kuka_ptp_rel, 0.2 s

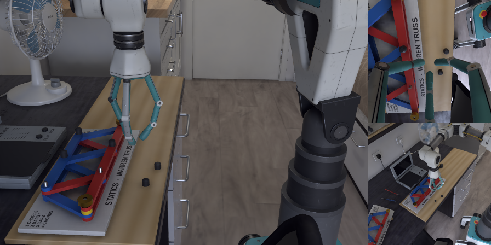R joints 102 27 -96 105 -87 85 125, 461 2 99, 1 0 -100, -67 74 -1, 22, tips 0 -18 200, 15 9 199, -15 9 199. Torso joints 256. Base. Camera 495 778 513, -16 -88 -44, -98 19 0

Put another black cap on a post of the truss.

PTP_REL {A1 -1.13, A2 0.19, A3 -0.60, A4 3.92, A5 -1.71, A6 -1.11, A7 3.36}
GRIP(22.5)
